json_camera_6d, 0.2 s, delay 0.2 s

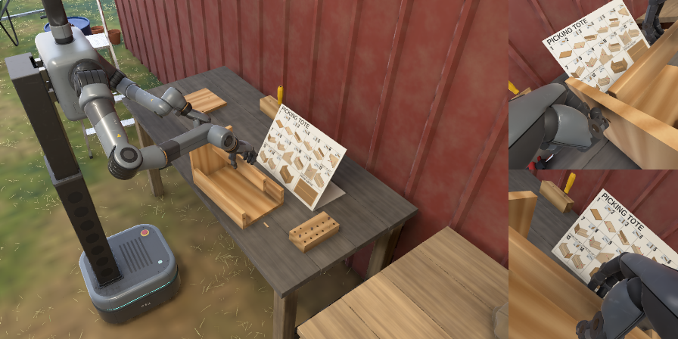R -53 -30 1657, 0 73 69, 73 -47 50, 45, tips 16 16 123, 26 77 124, 6 77 124, -15 77 121. L -221 -143 1815, 9 89 45, -97 18 -18, 0, tips 38 -63 101, 25 -45 63, 6 -40 65, -13 -38 59. Base. Camera 2048, -1 -76 -66
{"right": {"position": [-0.053, -0.030, 1.657], "rotation": [-0.686, -0.502, 0.527, 0.728, -0.469, 0.500], "gripper": 0.045, "thumb": [0.016, 0.016, 0.123], "index": [0.026, 0.077, 0.124], "middle": [0.006, 0.077, 0.124], "ring": [-0.015, 0.077, 0.121]}, "left": {"position": [-0.221, -0.143, 1.815], "rotation": [0.241, 0.422, -0.874, -0.967, 0.185, -0.178], "gripper": 0.000, "thumb": [0.038, -0.063, 0.101], "index": [0.025, -0.045, 0.063], "middle": [0.006, -0.040, 0.065], "ring": [-0.013, -0.038, 0.059]}, "base": [0.000, 0.000, 0.000]}

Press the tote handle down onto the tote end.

{"right": {"position": [-0.053, -0.064, 1.625], "rotation": [-0.686, -0.502, 0.527, 0.728, -0.469, 0.500], "gripper": 0.044, "thumb": [0.017, 0.016, 0.123], "index": [0.026, 0.076, 0.124], "middle": [0.006, 0.077, 0.124], "ring": [-0.015, 0.077, 0.121]}, "left": {"position": [-0.221, -0.143, 1.815], "rotation": [0.241, 0.421, -0.874, -0.967, 0.185, -0.178], "gripper": 0.000, "thumb": [0.037, -0.063, 0.102], "index": [0.025, -0.044, 0.063], "middle": [0.006, -0.040, 0.064], "ring": [-0.013, -0.038, 0.059]}, "base": [0.000, 0.000, 0.000]}
